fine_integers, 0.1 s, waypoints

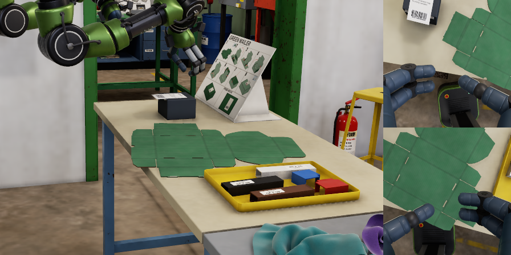R 546 -198 1053, 35 2 -94, 5 -100 -1, 30, tips 0 -25 128, 12 22 130, -12 22 130. L 562 200 1079, 33 -16 -93, -18 -98 10, 29, tips 0 23 130, 12 -23 131, -12 -23 131. Base. Camera -507 -1641 1384, 57 78 -26, 81 -59 3
54612,-19765,105306,-30759,-820,-5514,2998,0,-2494,12803,1152,2214,12977,-1152,2214,12977,56215,20046,107934,29515,-2480,5255,2941,0,2326,12981,1152,-2326,13060,-1151,-2325,13060,0,0,0

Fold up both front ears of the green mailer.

50831,-18506,108106,-29729,1497,-5341,2372,0,-2239,13018,1151,2113,13100,-1152,2113,13100,55807,19750,108099,29357,-2183,5041,2558,0,2226,12981,1152,-2126,13060,-1152,-2125,13060,-1,0,0
